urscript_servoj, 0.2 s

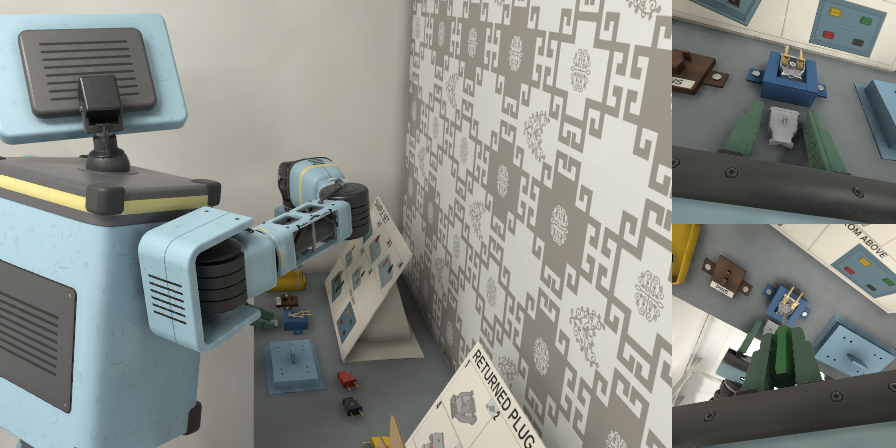R joints 105 10 -94 70 -86 88 -115, 534 -30 185, 0 0 -100, -9 -100 0, 18. L joints 20 16 -31 101 -134 36 -30, 477 23 15, 59 -71 -38, -77 -64 -1, 43. Torso joints 499. Base. Camera -632 -897 812, 79 51 -35, 55 -84 1
servoj([1.8277, 0.1719, -1.6436, 1.2162, -1.5059, 1.5277, -2.0130]) # right
rq_move(214) # right
servoj([0.3498, 0.2825, -0.5410, 1.7638, -2.3465, 0.6262, -0.5213]) # left
rq_move(156) # left
set_torso([0.499])
set_base([0.000, 0.000, 0.0000])

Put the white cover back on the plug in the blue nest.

servoj([1.8267, 0.1718, -1.6434, 1.2149, -1.5052, 1.5274, -2.0140]) # right
rq_move(255) # right
rq_move(249) # left
set_base([0.000, 0.000, 0.0001])
